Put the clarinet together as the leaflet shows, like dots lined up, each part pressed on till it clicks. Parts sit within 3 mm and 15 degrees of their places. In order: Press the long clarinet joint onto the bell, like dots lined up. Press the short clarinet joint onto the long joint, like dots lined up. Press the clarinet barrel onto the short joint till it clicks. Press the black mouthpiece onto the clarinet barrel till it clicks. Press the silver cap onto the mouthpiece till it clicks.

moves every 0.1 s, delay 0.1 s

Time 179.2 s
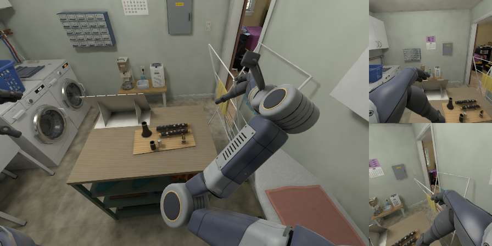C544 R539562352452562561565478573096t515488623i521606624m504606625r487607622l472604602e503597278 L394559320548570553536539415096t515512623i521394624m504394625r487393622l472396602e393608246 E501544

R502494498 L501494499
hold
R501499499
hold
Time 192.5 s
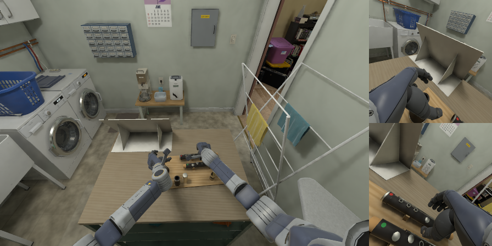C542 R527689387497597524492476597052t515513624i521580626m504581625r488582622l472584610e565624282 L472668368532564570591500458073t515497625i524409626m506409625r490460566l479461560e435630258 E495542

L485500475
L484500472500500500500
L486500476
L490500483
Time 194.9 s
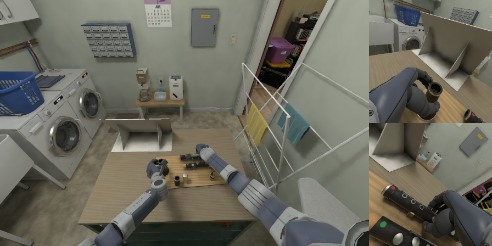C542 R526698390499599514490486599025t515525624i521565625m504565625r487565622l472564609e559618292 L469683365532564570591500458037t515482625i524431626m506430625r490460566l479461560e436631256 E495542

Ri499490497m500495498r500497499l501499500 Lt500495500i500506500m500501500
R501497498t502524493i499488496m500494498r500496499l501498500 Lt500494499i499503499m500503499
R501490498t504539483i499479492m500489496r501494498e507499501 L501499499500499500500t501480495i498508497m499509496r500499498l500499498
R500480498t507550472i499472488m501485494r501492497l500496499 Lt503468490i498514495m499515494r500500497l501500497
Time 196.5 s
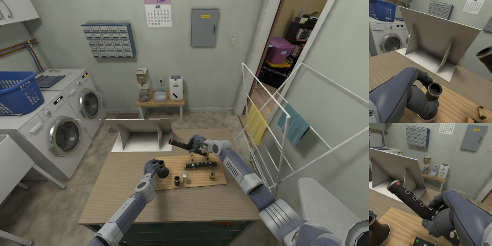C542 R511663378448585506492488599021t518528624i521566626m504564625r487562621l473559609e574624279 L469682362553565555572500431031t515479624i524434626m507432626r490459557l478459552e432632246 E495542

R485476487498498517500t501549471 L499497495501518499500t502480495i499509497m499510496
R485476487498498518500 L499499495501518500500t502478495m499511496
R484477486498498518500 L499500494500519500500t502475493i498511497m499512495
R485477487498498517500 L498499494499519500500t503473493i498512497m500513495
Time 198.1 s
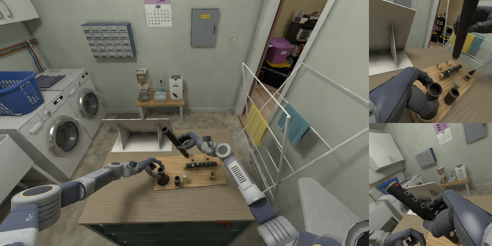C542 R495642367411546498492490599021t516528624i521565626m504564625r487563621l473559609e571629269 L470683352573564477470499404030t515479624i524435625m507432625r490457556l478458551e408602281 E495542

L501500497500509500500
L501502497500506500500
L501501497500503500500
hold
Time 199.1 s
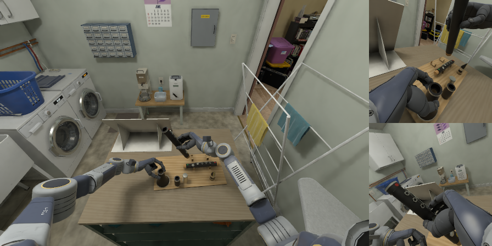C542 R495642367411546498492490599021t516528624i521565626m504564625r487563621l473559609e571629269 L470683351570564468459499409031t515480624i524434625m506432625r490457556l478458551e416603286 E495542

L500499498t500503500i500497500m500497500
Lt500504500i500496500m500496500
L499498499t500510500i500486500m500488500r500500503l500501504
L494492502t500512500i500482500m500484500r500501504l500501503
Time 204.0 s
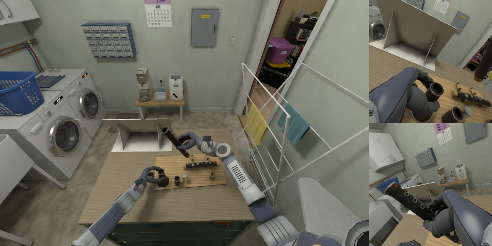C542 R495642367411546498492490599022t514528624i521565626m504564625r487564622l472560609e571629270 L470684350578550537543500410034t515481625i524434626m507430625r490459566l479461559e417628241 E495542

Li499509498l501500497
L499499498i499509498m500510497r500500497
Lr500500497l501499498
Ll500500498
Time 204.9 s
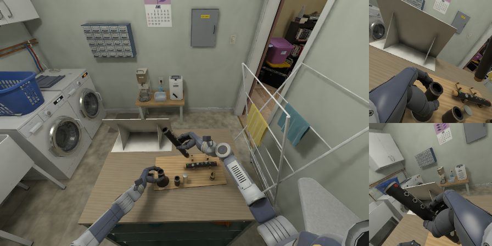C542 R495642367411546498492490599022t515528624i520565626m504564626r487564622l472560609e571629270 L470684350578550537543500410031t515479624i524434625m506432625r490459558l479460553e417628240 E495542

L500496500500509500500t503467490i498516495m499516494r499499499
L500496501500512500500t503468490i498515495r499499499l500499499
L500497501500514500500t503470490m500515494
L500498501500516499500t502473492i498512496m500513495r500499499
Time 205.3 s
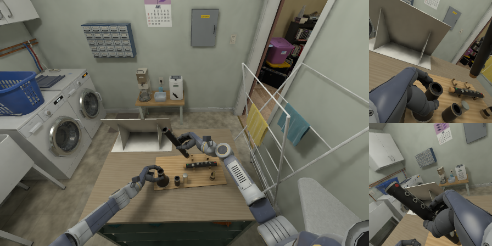C542 R495642367411546498492490599021t515528624i519565626m504564625r487563621l472559609e571629270 L470683350583550525529500404030t515478624i524435625m506432625r490458557l478458551e410623248 E495542

L500498502500517500500t502476494i498511497m500512496
L501498502500517500500t501478494i498510497m499511496
L501499501500517500500t501480495i498509497m499510496
L501500501500517500500t501482496i499508498m499509497
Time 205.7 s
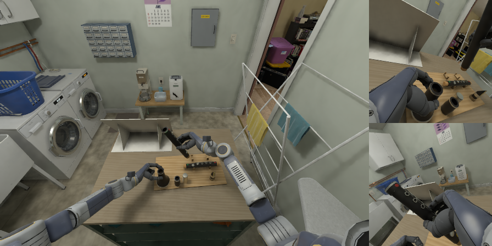C542 R495642367411546498492490599021t515528624i519565626m504564625r487563621l472559609e571629270 L470683350587550503504500400030t515479624i524435625m506432625r490457556l478458551e405614262 E495542

L501499501501516500500m500509497
L501499501501514500500t502479495i499510498m500510497
L501501501500512500500t502477494i498510497m500511496
L501502500500509500500
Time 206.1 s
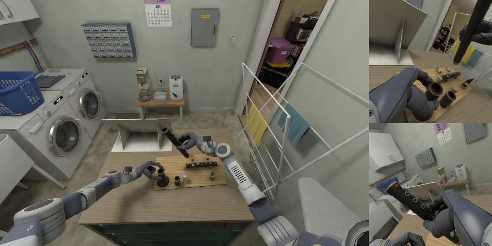C542 R495642367411546498492490599021t515528624i519565626m504564625r487563621l472559609e571629269 L470683351585550484481500402031t515479624i524435626m506432625r490457556l478458551e410610275 E495542

L501501499500505500500t502479495
hold
L500500498t502476494i499511497
Lt502475493m499512496
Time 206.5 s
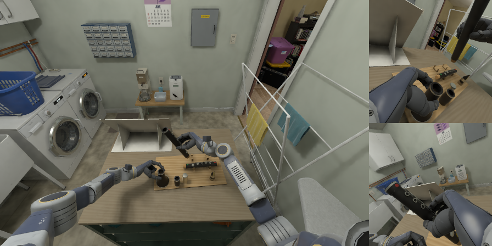C542 R495642367411546498492490599021t515528624i519565626m504564625r487563621l472559609e571629270 L470684351584550478475500403031t515479624i523435625m506432625r490457556l478458551e416609280 E495542

hold
Lt501487497i499506498m500506498
L500500498500499500500t500501500i499500500m501500500
Lt500501500i500498500m500499500
Lt500502500i500497500m500497500
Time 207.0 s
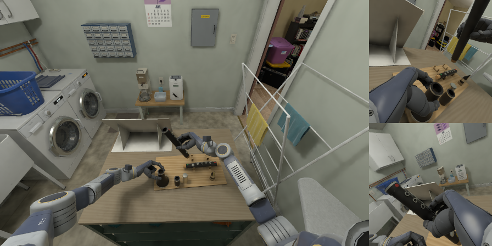C542 R495642367411546498492490599021t515528624i519565626m504564625r487563621l472559609e571629270 L470684351584550479475500403033t516481625i524434626m507431625r490457556l478458551e416610280 E495542

Lt500503500i500496500m500496500
Lt499507500i500490500m500492500r500501502l500501501
L497496500t499513500i500482500m500485500r500503503l500500503
L490492502500501500500t500510500i500484500m500486500r500502506l500501504
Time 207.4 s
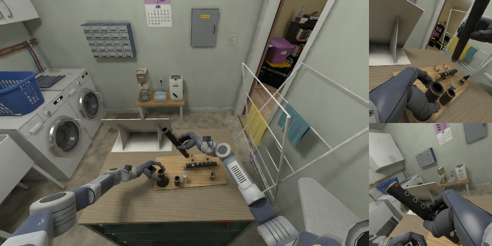C542 R495642367411546498492490599021t515528624i519565626m504564625r487563621l472559609e571629270 L470684351584550479475500403046t515486625i524426626m507424625r490458557l478459552e416610279 E495542

L481487503r500501504l501503504
Rt503549473i500467484r501494499l501496499 L474482504500499500500l501502505
L472481502500495500500r500500502
L474484498500490500500r500500502
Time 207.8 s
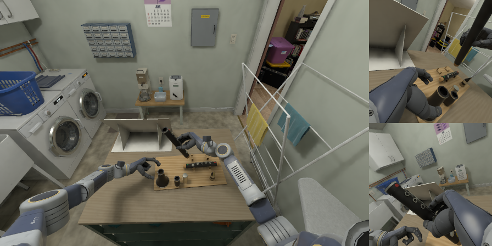C542 R495642367411546497492490599022t515528624i520565626m504564625r487563622l472559609e571629269 L461679353584550480477500403066t515494625i524413626m507413625r490460562l479461557e412607279 E495542

L482489492500486500500r500500502l500500502
L492495488501484500500r500500502
L503500488501485500500r500500502
L512505491500487500500
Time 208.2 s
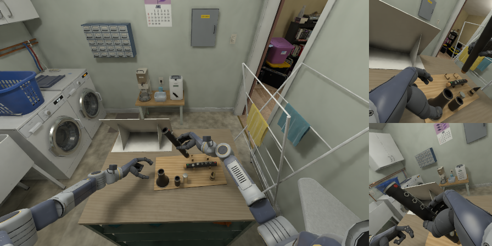C542 R495642367411546497492490599022t515527624i521564626m504564625r488563622l472559609e571629270 L455675351587550498498500400067t515494625i524413626m507413625r490460565l478461560e399606266 E495542

L516508495500491500500t500499500r500500501
L516509498500495500500
L512506499
hold
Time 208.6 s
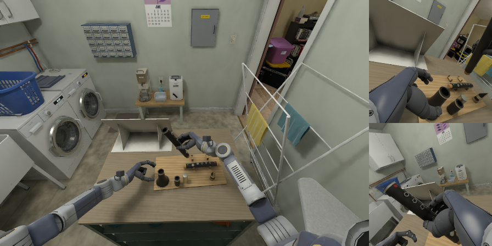C542 R495642367411546498492490599022t515527624i521564626m504564625r488563622l472559609e571629270 L461679350586550508509500400066t515494625i524413626m507413625r490460566l478461560e400611258 E495542

hold
hold
L506502499t500496500i500504500m500505500
L512505500500500501500
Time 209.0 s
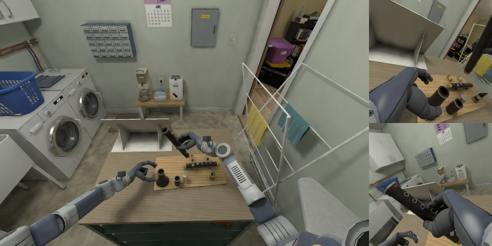C542 R495642367411546498492490599022t515527624i521564626m504564625r488563622l472559609e571629270 L462679350586550508509500400066t515494625i524413626m507413625r490460566l478461560e400612258 E495542

L516508500t500496500i500504500m500505500
L516509500t499496500i500504500m500505500
L514507500t499496500i500505500m500505500
L511505499t500496500i500505500m500505500
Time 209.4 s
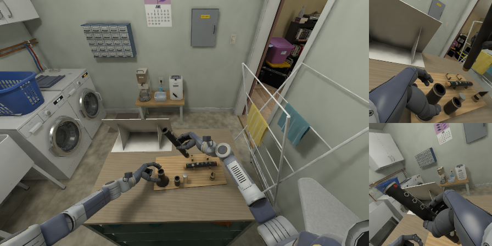C542 R495642367411546498492490599022t515527624i521564626m504564625r488563622l472559609e571629270 L468683350586550508509500400054t515488625i524418626m507420625r490460566l478461560e404614260 E495542

Rm501485494r501493498 L506502499500500500500t500496500i500505500m500505500
Lt500496500i500505500m500505500
L500499499t500496500i500506500m500505500
Lt500496500i500506500m500505500
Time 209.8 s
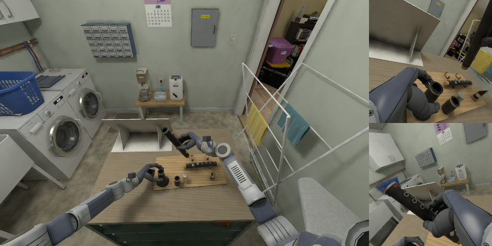C542 R495642367411546498492490599022t515527624i521564626m504564626r488563622l473559609e571629270 L470684350586550508509500400043t515484625i524425626m507426625r490460566l478461560e406616261 E495542

Lt500496500i500506500m500505500
Lt500495500i500506500m500505500
Lt500495500i500506500m500500499
Lt500500499i500506500
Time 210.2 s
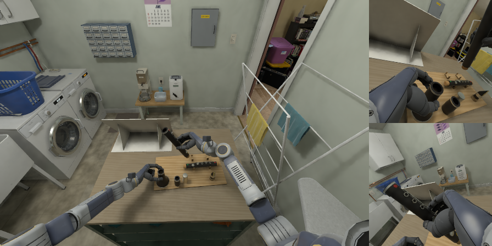C542 R495642367411546498492490599022t515527624i521564626m504564626r488563622l473559609e571629270 L470684350586550508509500400034t515480625i524432626m507430626r490460566l478461560e406616261 E495542

Lt500495499i500503499m500504499
Lt501487498i499506498m499507499r500500498l501500498
R500499498 Lt502477495i498509497m499510497r500500497l501500497
R496498495500498503500 L500499499500499500500t503465489i497516495m499516494r500500497
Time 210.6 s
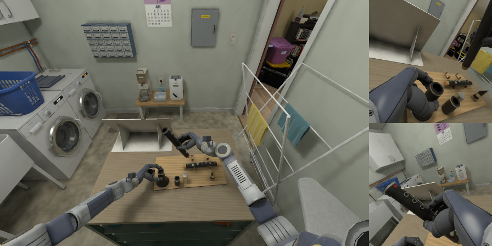C542 R495642367411546498492490599022t515527624i521564626m504564626r488563622l473559609e571629270 L470684350586550508509500400032t515479624i524434626m506431625r490460565l479461559e406616261 E495542

R490498492499496506500 L500499499t504461485i497518493m499518492r500500497l501500497
R485498488498494509500 L500499499500499500500t504463486i498519493m500519493r500500497
R481496485497493511500 Lt503465488i498518494m500517494r500500497l500500498
R478496483497492513500 Lt503468489i498516495m500516494r500500497l500500498
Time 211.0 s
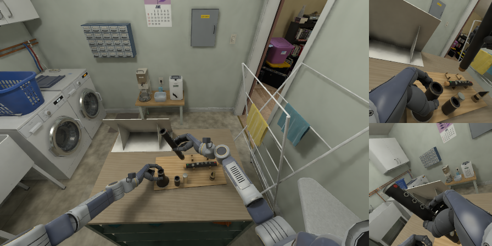C542 R490641363407537490486491599022t515527624i521564626m504564626r488563622l473559609e569629270 L470684350586550509510500401030t515478624i524434625m506432625r490460561l479461555e406616260 E495542

R476496483497492514500 Lt502472491i498514496m499514495l500500498
R475496482497492514500 L501497499500503500500t501477494i499511497m499512496r500499498l500499498
R476497482497491514500 L501495500500507500500t501481495i499509497m499510497r500499498l500499498
R478501483497492513500 L501496501500510500500t501484497i499508498m500509498
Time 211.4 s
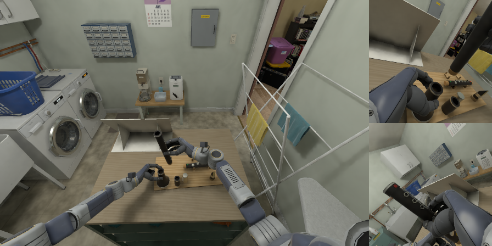C542 R479639356404516477476492597022t515527624i521564626m504564626r488563622l473559609e565630270 L470684350586550506507500400030t515478625i524434626m506431625r490460558l479460553e406615261 E495542

R481506486497493511500 L501497501500512500500t501486497i499507498m500508498r499499499l500499499
R488511490498496507500 L501498501500513500500t501484497l500499499
R496513495500498504500t504550473i498469485r500493498 L501499501500512500500t501482496i499508498m499509497r500499499
R500508498 L501501501500509500500t502480495i498509497m499510496r500498499l500499499
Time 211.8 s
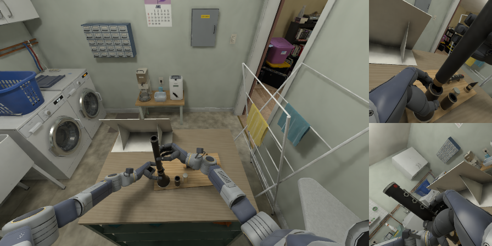C542 R472642350405502469469491595022t515527624i521564626m504564626r488563622l473559609e560630272 L470683351586550490489500401031t515479625i524434625m506432626r490459557l478459552e408611270 E495542

R501501498500500500500 L502503499500506500500t502479495
Lt502478494i498510497m500511496
L500501498t502474493i499511497m500512496
Lt502472492i499513496m500513495
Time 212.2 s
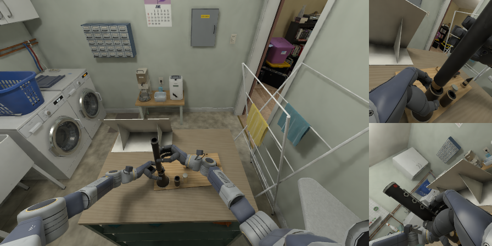C542 R472644350405502468468491594022t515527624i522564626m504564626r487563622l473559609e559629273 L470684351585550484482500402031t515479625i523434625m506432625r490457556l478458551e411610275 E495542

L500501499
hold
Lt501473492i498512496
hold
Lt501475493i498511497m499512496
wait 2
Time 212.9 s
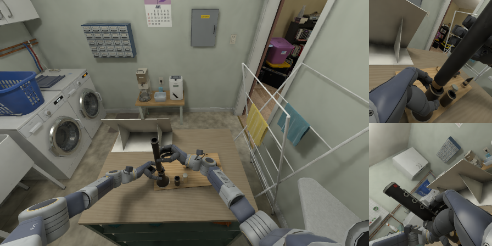C542 R472644350405502468468491594022t515527624i522564626m504564626r487563622l473559609e559629273 L471684351585550484482500402030t516479625i525435625m507432625r490457556l478458551e412610276 E495542

R501500500e503498504 Lt501476494i498510497m499511496
R503501500498500499500e505498503 Lt500477494
R505502500497501498500
R503503499498501498500 Lt500478494
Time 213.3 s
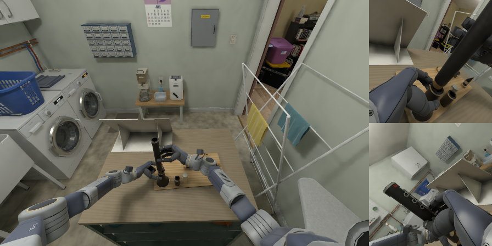C542 R473644351405502469469493595022t515527624i522564626m504564626r488563622l473559609e560629274 L470684351585550484482500402031t515479625i524435625m506432625r490457556l478458551e412610276 E495542

R501504498
R500504499 Lt501477494
R501504499 Lt501474493i498511497m500512496
R501504499 Lt501473493
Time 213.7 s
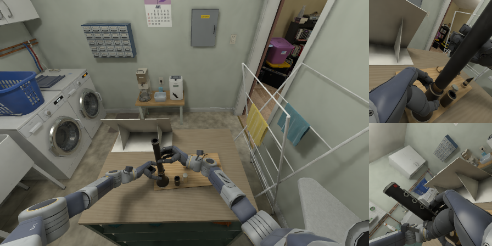C542 R473647351405503469469495595022t515527624i522564626m504564626r488563622l473559609e560629273 L470684351585550484482500402031t515479624i524435625m506432625r490457556l478458551e412610276 E495542

R501504499
R500503499 Lt501474493
R500504499
R501504499 Lt500476494
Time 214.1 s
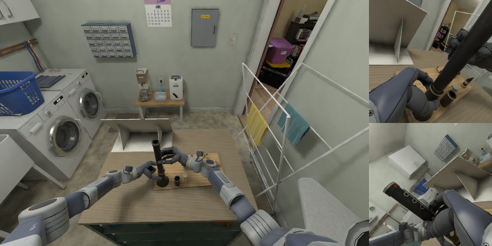C542 R473649351405503469469495595022t515527624i522564626m504564626r488563622l473559609e559629274 L470684351585550484482500402030t515479625i524435625m507432625r490457556l478458551e412610276 E495542

R501504499t505550472m500486494l501496499
R501504499
R500506498 Lt500477494i498510497m499511496
R500507498 L501501499
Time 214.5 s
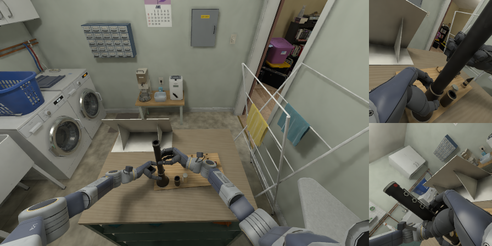C542 R473650351405503469469494595022t516527624i522564626m504564626r488563622l473559609e559629274 L470684351585550484482500402031t515479625i524435625m507432625r490457556l478458551e412610276 E495542

R501509498
R501511498
R500513498
R500514498t501550472i497468484 Lt501476494m500512496
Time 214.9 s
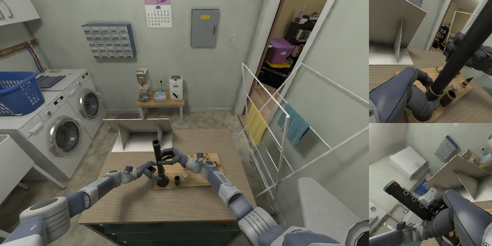C542 R473651352405502469469493595021t518527624i523564626m504563626r488562622l474558609e558629276 L470684351585550484482500402031t515479625i523435625m506432625r490457556l478458551e412611277 E495542

R500515497t504551470i497469486m501485493r501492497l498500500
R500515497
hold
hold
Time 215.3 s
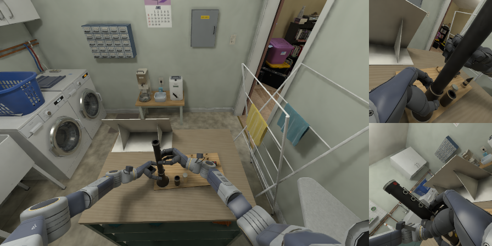C542 R473652352405502469469492595021t521527624i521564626m505563626r488562622l473558608e557628277 L470684352585550484482500402031t515479625i523435625m507432625r490457556l478458551e412611277 E495542

hold
R500506499
R500500499
R500499499
hold
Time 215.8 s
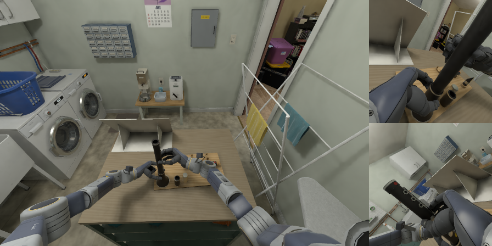C542 R473651352405503470469493595021t520527624i520564626m505563626r488562622l472558609e558628276 L470684352585550484482500402031t516479625i523435625m507433625r490457556l478458551e412611277 E495542

hold
R501501498
R501499499500500500500 L501499499500500500500
Lt499476494m499511496
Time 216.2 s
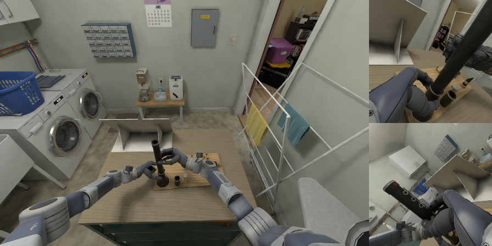C542 R473651352405503469469494595021t520527624i520564626m504563626r488562622l472558609e558629275 L470684351585550484482500402031t516479625i523435625m507433625r490457556l478458551e412610276 E495542

hold
Rt504551470l501499500
hold
R501498499500500500500 L501499499
hold
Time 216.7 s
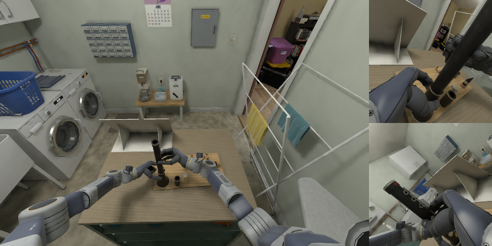C542 R473651351405503470469493595021t520527624i520564626m504563626r488562622l472558609e558629275 L471684351585550484482500402031t515479625i523435625m506433625r490457556l478458551e412610276 E495542

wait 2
R501501498499499500500t503542480i500476490m500488495r500494498l501500500 L500500498t499482496i500507498m500508497
R501502498498498499500t501515496i500492498m500496499r500498499l501500500 L500502498500499500500t500494499i500502499m500503499
Rt500499500i500501500m500501500r500501500l500501500 Lt500501500i500499500m500499500
Rt500498500i500502500m500502500r500502500l500502500 Lt500502500i499498500m500498500
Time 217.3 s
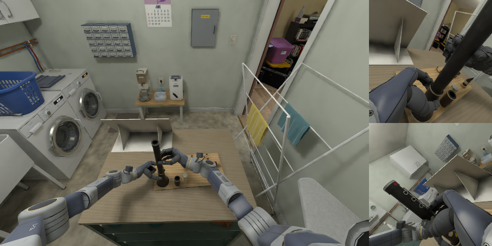C542 R473651351405503468468493595022t520527624i520564626m504564626r487562622l473558609e558628276 L471684351585550485482500402032t516480625i524434625m506432625r490457556l478458551e412611276 E495542

Rt500498500i500504500m500503500r500503500l500504500 Lt499503500i499497500m500497500
R502500501t500498499i500504500m500504500r500504500l500505500 L500499499t499504500i500496500m500496500
R510499503t497491499i500510499m500511499r500512500l500513501 L497497499t500510499i500486500m500488500r500502504l500502504
R520498505500501500500t496486499i501512499m500514499r500513500l500517501 L494495500501501500500t500510499i500483500m500486500r500501504l500501503
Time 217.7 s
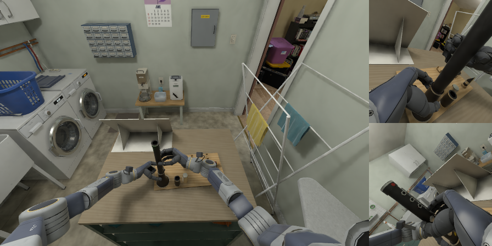C542 R473652351405504468468495594030t520523624i520568626m504567626r488566622l473562609e558628276 L470685351585550485483499401039t515483625i523431625m506429625r490457556l478458551e412611275 E495542

R532498508500502499500t496490500i501510500m500510500r500512500l500514500 L491492500t500507500i500487500r500502507l501502506
R540499510501502497500t498497500m500505500l500511499 L488490501t500502500m500495500l501500503
R538502510503502491500 L484488502r500500503l500500503
R531504509505503486500 L482486502500499500500r500500502l500500502
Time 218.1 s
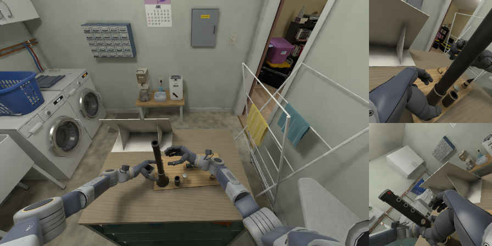C542 R485652355405506470470495595054t516511624i521580625m504580625r487580622l472580609e562628275 L466682352585550484482500402063t515493624i523414626m506415625r490460563l478460556e410609275 E495542

R523505506505504484500t499501501 L482482501500499499500r500500502
R518505504505504484500e514500493 L483479500500498499500
R515505504506504484500 L486476498500496498500r500500501l501500501
R515505504506505483500 L490474497500495497500r500500501
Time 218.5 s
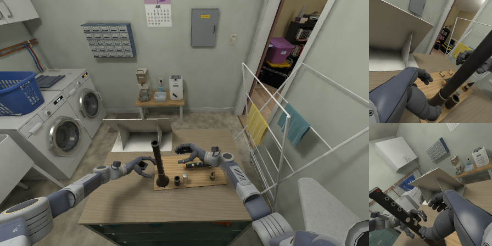C542 R496655359407529477474495596053t515513625i521581626m504580625r487581622l472583609e568629272 L458675353586549486484500401063t515492624i523414626m506415625r490460565l478460558e403605273 E495542

R515506503505505483500 L494473495500495497500l500501501
R515506503505504484500 L497472494500495496500
R515506503505504484500 L498472494500494496500
R515506504505505483500 L499472494500494496500
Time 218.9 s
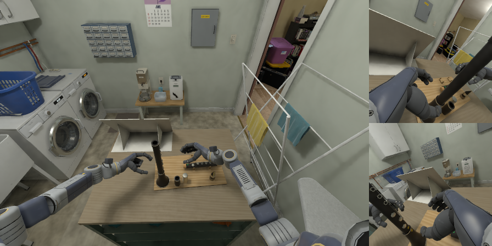C542 R503659362416553486479493598052t515513625i521581626m504581625r487581622l472583609e572629269 L455663352589545493492501400063t515492624i523414626m506415625r490460566l478461560e394601265 E495542

R514506504506505483500 L499472494501494496500
R514507504506504483500 L500473494501494496500
R514507503505504484500 L500473494500494496500
R514507503505505484500e504499499 L499473494500494496500
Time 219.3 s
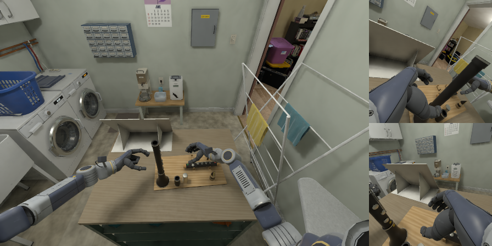C542 R510663364432573497484489598052t515513625i521581626m504581625r487581622l472583609e573629266 L455651350592540502501502400063t515492624i523414626m506415625r490460566l478461560e388597257 E495542

R514507503505505483500e502500499 L499473494500494496500
R515507504506504483500 L500472494500494496500
R514508504505504483500 L500472494501494496500
R513508504505504483500 L500473494501493496500
